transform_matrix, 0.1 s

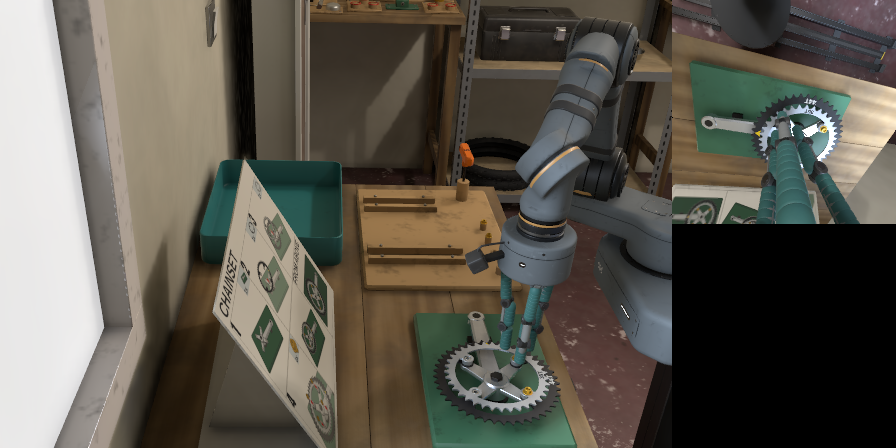R 355 207 81, 1 0 -100, -82 58 -1, 25. Base. Camera 652 1112 799, -2 -87 -49, -100 1 2
matrix: -0.577 -0.817 0.008 0.355 -0.817 0.577 0.001 0.207 -0.006 -0.006 -1.000 0.081; gripper: 0.025
base: 0.000 0.000 0.000

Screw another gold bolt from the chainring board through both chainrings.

matrix: -0.455 -0.886 0.091 0.364 -0.886 0.461 0.051 0.187 -0.087 -0.058 -0.995 0.108; gripper: 0.028
